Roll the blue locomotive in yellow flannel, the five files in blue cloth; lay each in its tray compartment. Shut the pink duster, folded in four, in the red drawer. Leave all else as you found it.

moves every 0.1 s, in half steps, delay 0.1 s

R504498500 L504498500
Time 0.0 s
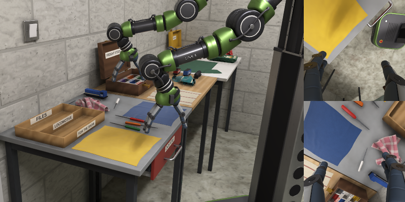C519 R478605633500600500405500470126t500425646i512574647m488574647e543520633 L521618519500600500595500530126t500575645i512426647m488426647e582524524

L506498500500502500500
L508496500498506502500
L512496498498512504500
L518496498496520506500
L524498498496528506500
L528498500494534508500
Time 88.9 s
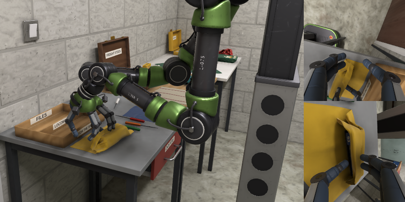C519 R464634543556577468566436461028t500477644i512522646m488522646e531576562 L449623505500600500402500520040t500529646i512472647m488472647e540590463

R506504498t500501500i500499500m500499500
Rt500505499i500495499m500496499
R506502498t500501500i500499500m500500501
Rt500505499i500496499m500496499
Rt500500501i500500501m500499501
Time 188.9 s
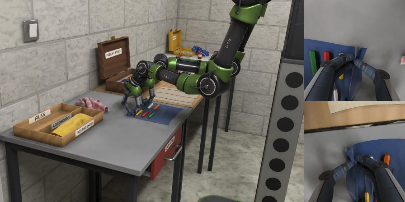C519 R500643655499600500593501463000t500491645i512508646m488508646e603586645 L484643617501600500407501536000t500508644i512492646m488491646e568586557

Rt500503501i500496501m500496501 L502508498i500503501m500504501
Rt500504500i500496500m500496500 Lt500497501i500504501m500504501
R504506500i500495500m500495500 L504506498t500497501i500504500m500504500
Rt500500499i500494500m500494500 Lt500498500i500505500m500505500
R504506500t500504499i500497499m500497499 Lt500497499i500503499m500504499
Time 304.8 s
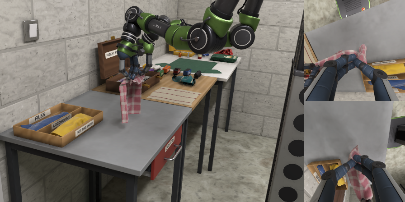C519 R494591610492599491592504460000t500494645i512506647m488506646e600543595 L484586571512598514435519427000t500505645i512496646m488496647e550536517

R521500442500490500500 L523498442500504500500
R523500440498492500500 L523498440498504500500
R523500438498492500500 L525500438498504500500
R525500436498492500500 L527500436
R527500434500492500500 L527500436500504500500
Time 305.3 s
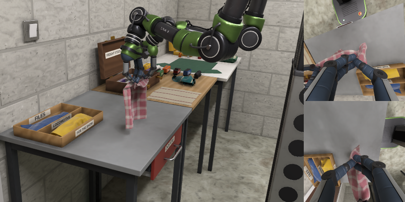C519 R499591597492599490594504466000t500494645i512506647m488506646e606544593 L489587558512598513432518429000t500505645i512496646m488496647e557540507

R527502434500492500500 L527498434
R527502434500492500500 L527498434
R527504432500492500500 L529498432498502500500
R527504436500492500500 L527500436
R519502454 L519500454
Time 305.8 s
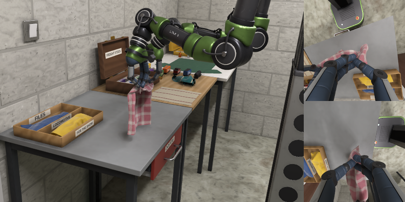C519 R505592582493599490596504472000t500494645i512506647m488506646e611544592 L495586544512598513431518430000t500505645i512496646m488496647e567543498

R512500478
hold
R502500500
hold
hold
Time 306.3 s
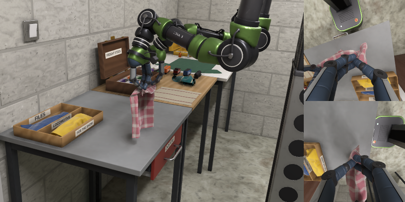C519 R507592578493599490596504473000t500494645i512506647m488506646e613544592 L497587539513598513431518430000t500505645i512496646m488496647e571544495

hold
L504498500
L504498500
hold
hold
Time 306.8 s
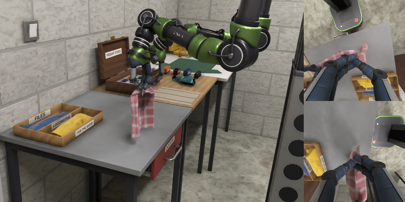C519 R507592578493599489596504473000t500494645i512506647m488506646e613544592 L497587539513598513431518430000t500505645i512496646m488496647e571544495

hold
hold
hold
hold
hold
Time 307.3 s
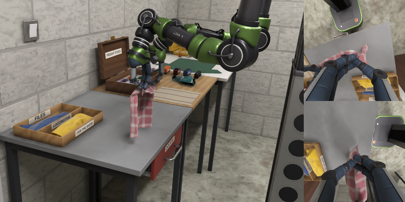C519 R507592578493599489596504473000t500494645i512506647m488506646e613544592 L497587540513598512431518430000t500505645i512496646m488496647e571544495

hold
hold
hold
hold
hold
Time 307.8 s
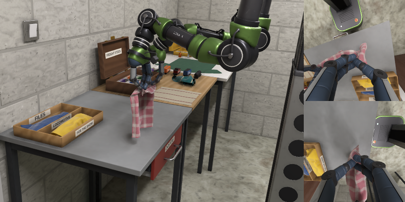C519 R507592578493599489596504473000t500494645i512506647m488506646e613544592 L497587540513598512431518430000t500505645i512496646m488496647e571544495

hold
hold
hold
hold
hold
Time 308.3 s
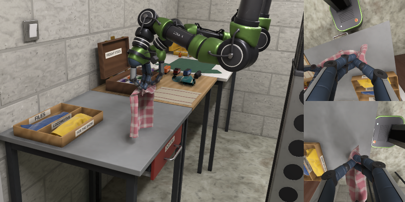C519 R507592578493599489596504473000t500494645i512506647m488506646e613544592 L497587540513598513431518430000t500505645i512496646m488496647e571544495

hold
R500498504 L500498504
R482498524500504500500 L482498522
R461496545500506500500 L461498545502498502500
R445496561500508500500 L447498559
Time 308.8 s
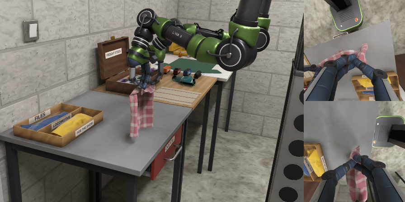C519 R505592580493599489596504472000t500494645i512506647m488506646e612544592 L495586542512598513431518430000t500505645i512496646m488496647e569544495

R443496565500506500500 L443498565502498500500
R445496563500506500500 L445498563500498500500
R451496561500506500500 L449496561500496500500
R455494557500508500500 L455496557502496500500
R457494555500508502500 L459496553502496500500
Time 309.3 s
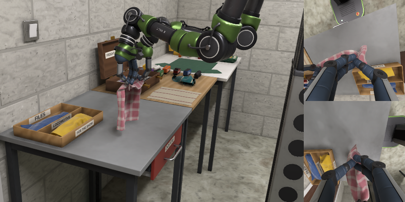C519 R492592594493599489595503468000t500494645i512506647m488506646e601543592 L482586555512598513433518428000t500505645i512496646m488496647e556540506

R459496553502506502500 L461496551502496500500
R463498551502506500500 L463498549500496500500
R463498549500506500500 L465498549500496500500
R465498549500508500500 L467498549500496500500
R467498551500508502500 L467498549502496502500
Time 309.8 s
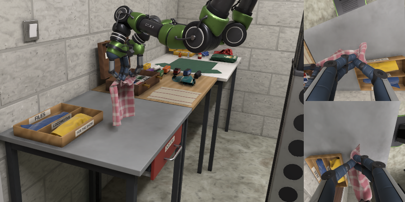C519 R483591605493599490593503463000t500494645i512506647m488506646e591540595 L473586566513598514435519427000t500505645i512496646m488496647e546535516

R469498550502508502500 L469500548502496502500
R473500546 L473502544500494502500
R475500540500506500500 L477502540
R480500532 L482504530500496500500
R488500522500504500500 L488504520502496500500
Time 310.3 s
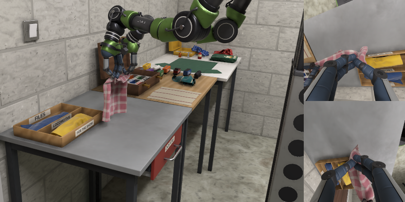C519 R476592615492599490591503458000t500494645i512506647m488506646e583537598 L466587577512598514437519424000t500505645i512496646m488496647e537528524

R496502510 L496508508
R504508498 L504510498
R510514490 L510516490500498500500
R512518486 L512520486
R514520484 L514522484500498500500
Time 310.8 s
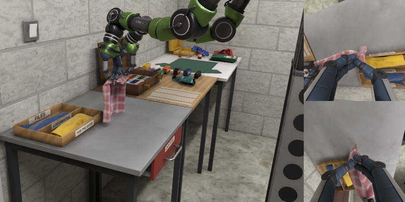C519 R475594617492599490590503457000t500494645i512506647m488506646e581537599 L466590578512598515439519423000t500505645i512496646m488496647e536526526

R514520482 L514522482500498502500
R516520480 L516522480
R518520478 L518522478500498500500
R520520476 L520520476500498500500
R522520472 L522520472500496500500
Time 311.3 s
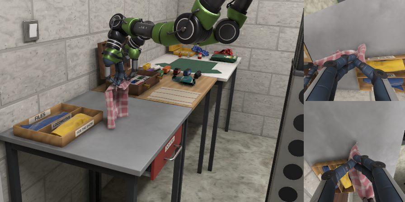C519 R478599613492599490590503457000t500494645i512506647m488506646e584538598 L469595574511598515440519422000t500505645i512496646m488496647e539529523

R524520470 L524520470
R526520468500498500500 L526522468
R526520468 L526522468500498500500
R526520468 L525522466
R526520468500498500500 L526522468500498500500
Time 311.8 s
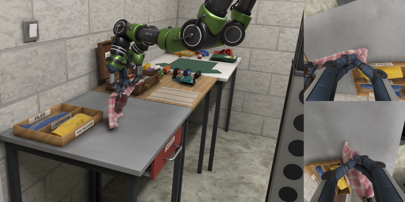C519 R483603606492599490590503458000t500494645i512506647m488506646e589540595 L474600567511598516441519421000t500505645i512496646m488496647e544534518

R526520470 L526522470500498500500
R526522472 L526524472500496500500
R526522474 L526522474
R526522474 L526524474
R526522474500498500500 L526524474500498500500
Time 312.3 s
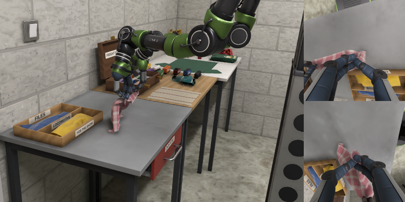C519 R489608600492599490591503458000t500494645i512506647m488506646e595541594 L479605561510598516443519420000t500505645i512496646m488496647e550537512

R524522476 L526524474
R526524476 L526526476500498500500
R526524478 L526526476500498500500
R526524478 L526526478500498500500
R526524478500498500500 L528526478500498500500
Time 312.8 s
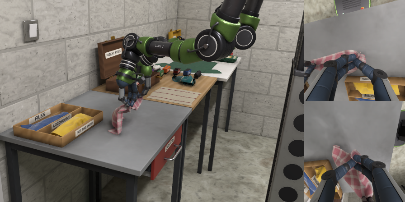C519 R494614595492599490591503459000t500494645i512506647m488506646e599542593 L485611556510598516444519419000t500505645i512496646m488496647e555540508

R526522478 L526526480500498500500
R518514486 L520518484500498500500
hold
R504502498
hold
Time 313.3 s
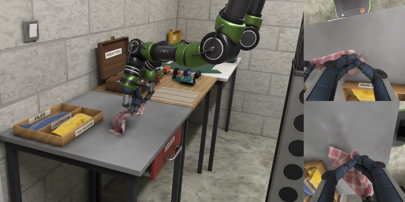C519 R498617592492599490592503460000t500494645i512506647m488506646e602543592 L488615552510598516445519419000t500505645i512496646m488496647e559541505

hold
hold
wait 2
R504498498 L504498498
R512498494 L514500494500498500500
R522500488 L524500488
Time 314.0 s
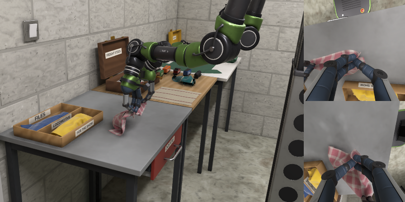C519 R498617592492599490592503460000t500494645i512506647m488506646e603543592 L489615552510598516445519418000t500505645i512496646m488496647e559541505

R530502486 L532502486500496498500
R532502484500502500500 L534502483
R530502486 L534506483
R528504486498502498500 L530506486500498500500
R526506486 L528508486500496500500
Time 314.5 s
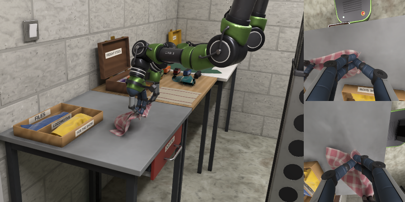C519 R504618589492599490591503459000t500494645i512506647m488506646e608544592 L495616549511598516447519417000t500505645i512496646m488496647e563543501

R526508486 L526508488
R524510488500502498500 L528512486500496500500
R524512488 L526516488500496500500
R524516488 L524520488498496500500
R524520488 L524524488498496502500
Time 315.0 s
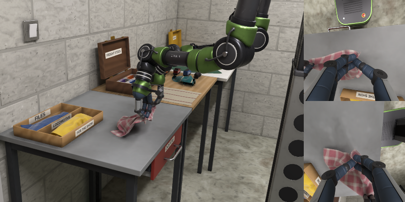C519 R509620586493599490591502458000t500494645i512506647m488506646e612544592 L500619547510598516450519416000t500505645i512496646m488496647e568544498

R522524490498502498500 L522526490498496502500
R520528490 L522528490498496502500
R518530492 L520530490498496500500
R516528492 L518532490500496500500
R516528492 L516530492500496500500
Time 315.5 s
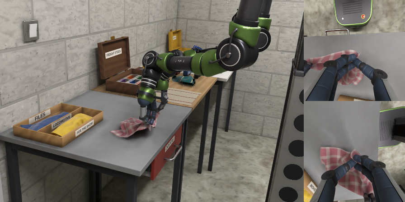C519 R513626584494599489590500457000t500494645i512506647m488506646e614544592 L505625544509598515452517414000t500505645i512496646m488496647e570544496

R514526492500502498500 L514530492500496500500
R512528494 L514528494500496500500
R512528494 L512528494
R510528496498502500500 L512530496500496500500
R510528496 L510530496
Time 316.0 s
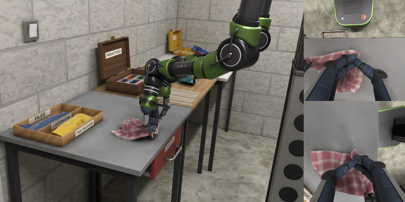C519 R516633582495599489590499456000t500494645i512506647m488506646e613544592 L508632543509598515454518413000t500505645i512496646m488496647e571544495

R508528496 L510530496
R508526496500502498500 L508530496500498502500
R504518498 L506520496
L504510498
hold
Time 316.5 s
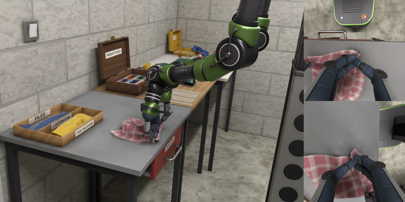C519 R517638582496599489589498455000t500494645i512506647m488505646e612544591 L509638542508599515456517412000t500505645i512496646m488496647e570544496

hold
hold
R504504498 L502502500498500500500
R504508498500498500500 L502508500496498502500
R502512500 L502512500494498502500
R502512500500498498500 L502512500494498502500
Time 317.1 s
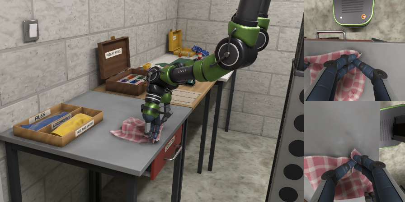C519 R517639582496599489590498456000t500494645i512506647m488505646e611544591 L509639542507599514456516411000t500505645i512496646m488496647e570544497

R502512500502500498500 L502512500494498504500
R502512500 L502512500494498504500
L502510498
hold
R502500498
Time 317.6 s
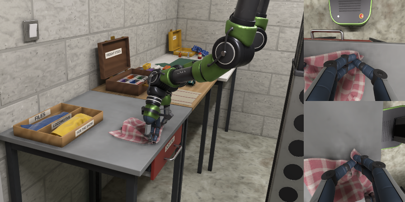C519 R517642582497599489590498456000t500494645i512506647m488505646e609544591 L509642542505599510457511410000t500505644i512496646m488496647e568543499

hold
hold
hold
R502502500500500498500 L502502498
R500504500 L502504498498500500500
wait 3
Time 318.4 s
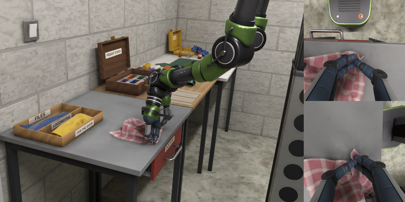C519 R517642582498599489590497456000t500494645i512506647m488505646e608544591 L509642542505599509457510410000t500505644i512496646m488496647e568543499

R502500500m500488495 L500502498m500512494
R508502496t500510495i500492496m500493497 L498502492t500493496i500506497m500507496
R514502494t500502498i500498498m500498499 L496502486t500499499i500500499m500501498
R514502494t500489500i500510500m500511500 L496502484t500513501i500488500m500488500
R512502494t500496500i500504500m500504500 L498500486t500507501i500495500m500495500
R510500496t500487500i500513500m500512500 L498500490t500515501i500488500m500487500
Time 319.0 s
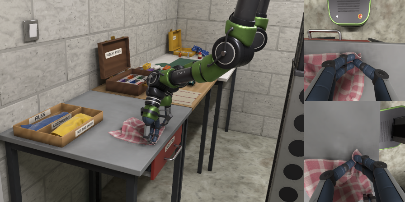C519 R518642581498599489590497456002t500490645i512508646m488509646e610544591 L508643540505599509457510410001t500509644i512491646m488491646e568543499

R508500496t500493500i500509500m500504500 L498500492t500509501i500496500m500493500
R506500498t500487500i500516500m500509500 L498500492t500515501i500491500m500490500
R506500498i500511500m500505500 L498500492i500495500m500496500
R506500498t500489500i500512500m500507500 L498500492t500513500i500493500m500494500
R506500496t500490500i500505500m500506500 Lt500512500i500494500m500495500
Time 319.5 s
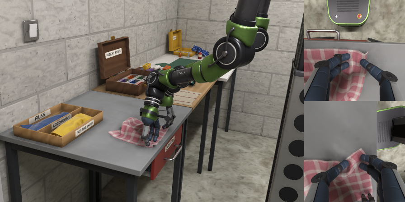C519 R520642580498599489590497456028t500476645i512524646m488519646e611544591 L507642539505599509457510410026t500523645i512481646m488480646e568544498

R506500496i500500501 L500502494
Rt500497500i500500501m500499500 L500502494t500506501
Rt500508499i500496500m500493499
R502502500t500515497i500492498m500489498 L502502496t500501501
Rt500503501i500498500m500503501 Lt500500501
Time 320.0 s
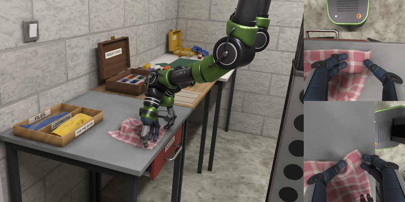C519 R521643580498599489590497456033t500473644i512526646m488520646e612544591 L507642538505600509457510410038t500531645i512476646m488476646e568544498

Rt500499502m500507501 Lt500499501
Rt500495502m500508501 Lt500498501
Lt500498501
Rt500496501 Lt500497501
R502500500t500498501i500499500m500499500 L502502500t500497500i500501500m500501500
R502492500t500498501m500499500 L502496500502506500500i500502500m500502500
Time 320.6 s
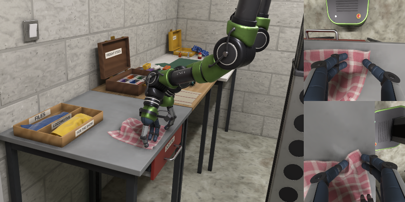C519 R521643580498599489590497456032t500476645i512524647m488524646e612544591 L507642537504600509457510410035t500528646i512476646m488476646e568544498

R502484500t500498501 L500490498502510500500t500493498i500506499m500506499
R502478500500502500500 L498482498502516500500t500497499i500501500m500501500
R500476500t500501500 L496478498502518500500t500499500i500499500m500499500
R498476500 L496478498502522500500i500497501
R494476500 L494476498500526502500
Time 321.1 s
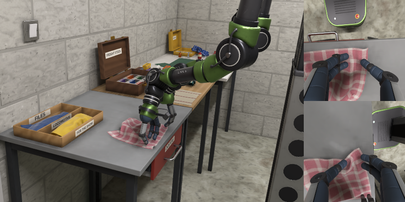C519 R520639580498599489589497455032t500474646i512523646m488523646e613544592 L506639537506599509449511415029t500524645i512478646m488478646e570544496

R492478504500498500500 L486474500500530502500
R486478504 L480474500498534504500
R482478506 L476474498498538504500
R478478506500498502500 L474474500498540506500
R478480506500496502500 L474476500500542506500
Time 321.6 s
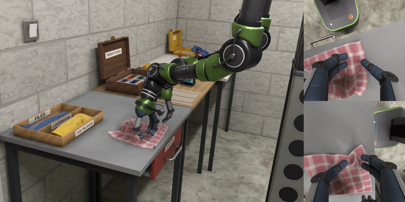C519 R518634581498599489590497456031t500475646i512523646m488523646e613544592 L502634537506600507429509430030t500524645i512477647m488477646e573544494

R478482506 L472478502500544506500
R478486506 L474482504500542506500
R480492506500498500500 L476488506500542506500
R482496506 L478494506502540506500
R484498506502496500500 L478498508502538504500
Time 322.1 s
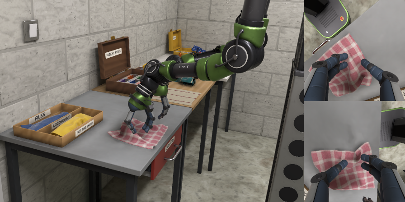C519 R512631583498599489591498458031t500475646i512523646m488523646e610544591 L496630538504600505410506457030t500524645i512477647m488477646e574544492

R484498504 L478500508502538504500
R486500502 L480500508502538504500
R486500502 L480502508504538504500
R486502502500498500500 L480504508504538504500
R486504502 L480506510504538504500
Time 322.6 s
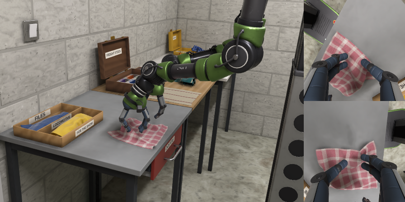C519 R509631583498599490591498459031t500475646i512523646m488523646e606544591 L491630540503600506401504485030t500524645i512476647m488477646e574544492

R486506502 L480508510504538504500
R486506502502498500500 L480510510504536502500
R486508502 L480512510504536502500
R488510502502498500500 L480516510504538502500
R490512502 L482516512504536502500
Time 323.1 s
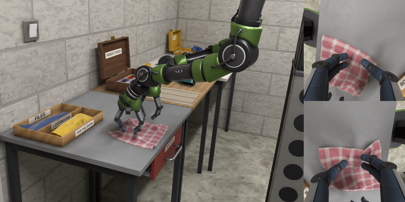C519 R505633584499600491592498461031t500475646i512523646m488523646e602543591 L487633542504600508401502513030t500524645i512476647m488477646e571544494

R492508500 L486512508502524502500
hold
hold
hold
hold
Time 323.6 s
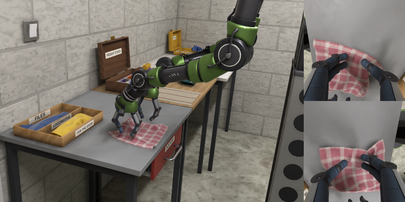C519 R504635584499600491592498461031t500475646i512523646m488523646e599542590 L484635543504600508404501527030t500524645i512476647m488477646e568544495

R518502498504492500500t500492499i500508500m500508500 L504500498498504500500
R532504496506486500500t500491499i500510500m500510500 L506504496498506502500
R542504495508484500500t500492500 L506506494496506502500
R540504495506486500500 L506508494496506502500
R536506495506488498500 L506508496496506502500
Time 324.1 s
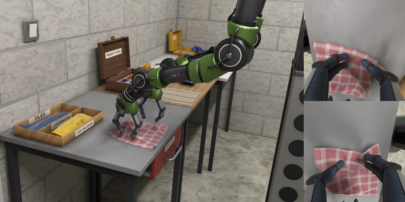C519 R509635584499600494595499468049t500467645i512532647m488532647e603543591 L485636543503600507404501530030t500524645i512476647m488477646e568544495

R530508496506488498500 L506508496498506502500
R526510496504490500500 L504508496
R520510496504492500500 L504510496498504500500
R514510498 L504510498498504500500
R510510498502496500500 L504510500
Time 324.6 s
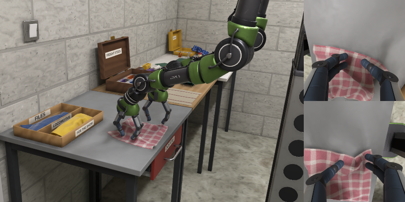C519 R514637583500600498597499475050t500466646i512533647m488533647e608544591 L485638542503600505406501533030t500524645i512476647m488477646e568544495

R508514500502498500500 L502510502
R506516498502498500500 L502512502500502500500
R506518498 L504512502
R504516498502498500500 L504512502498502502500
R504510500
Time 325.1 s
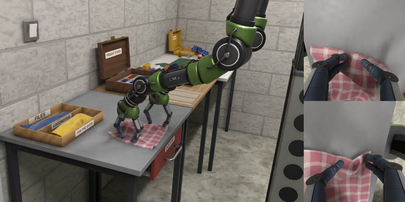C519 R516641583500600500597499477050t500466646i512533647m488533647e608544591 L486641542503600504406501535030t500524645i512476647m488477646e567544496

R502504500
L502500500
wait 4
R500500500
hold
hold
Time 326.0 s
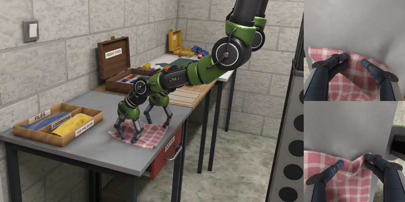C519 R516642583500600500597500477050t500466646i512533647m488533647e607544591 L486642542502600503406501535030t500524645i512476647m488477646e566543496

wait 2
R502502500500502498500 L502502500
R502504500 L500506500502500498500
R502504498 L500508500
hold
L502506500
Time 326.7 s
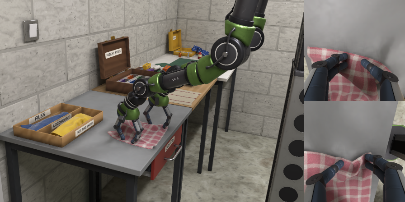C519 R516642583501600500597499476050t500466646i512533647m488533647e606544590 L486643542503600504406501535030t500524645i512476646m488477646e565543497

R502504500 L502504500
hold
R502502500t500498500i500502500m500502500 L502502498t500501500
R504502500t500497500 Lt500501501
R504502500498502500500t500494500i500504500m500504500
R506502500500504500500t500494500 Lt500501501
Rt500493500i500504500m500503500 L502502500t500502501
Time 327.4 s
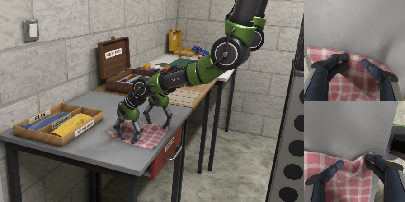C519 R516643583501600500597499476054t500464645i512535646m488535646e606544590 L486643542503600504406501535030t500524645i512476646m488477646e565543497

R506502500500504498500t500493500i500505500m500504500
R504502500500504498500t500493500i500506500m500505500
R504502500500506500500t500492500i500507500m500506500 Li500501500
R506504500t500493500i500506500m500505500
R506502500500504500500t500494500i500506500m500504500
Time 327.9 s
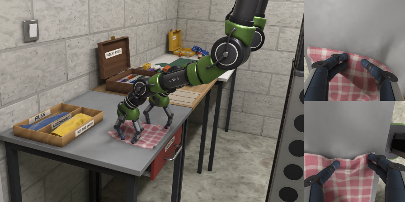C519 R516643583501600500596499473069t500455645i512542646m488541646e606544590 L486643542503600504406501535030t500524646i512476647m488477646e565543496

R506502500500504498500t500495499i500506500m500505500
Rt500496500i500505500m500505500 Lt500503500
R504502500500504500500t500498500i500504500m500505500
R504502500
R504504500t500500501i500501500m500500501 L502500500i500500501
